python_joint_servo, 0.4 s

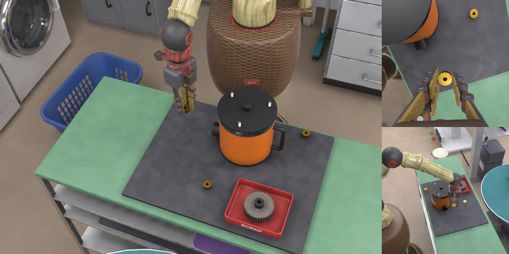R joints 22 7 30 93 0 49 -79, 538 -203 1055, 1 0 -100, 83 -55 0, 25. Torso joints 266. Base. Camera 1472 -16 2124, -62 -12 -78, -10 99 -7
arm.servo_j([0.385, 0.128, 0.530, 1.615, 0.008, 0.860, -1.376])
arm.gripper.move(0.025)
torso.move(0.266)
base.move(0.000, 0.000, 0.000)

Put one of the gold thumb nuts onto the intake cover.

arm.servo_j([0.288, -0.013, 0.480, 1.686, 0.007, 0.982, -2.214])
arm.gripper.move(0.016)
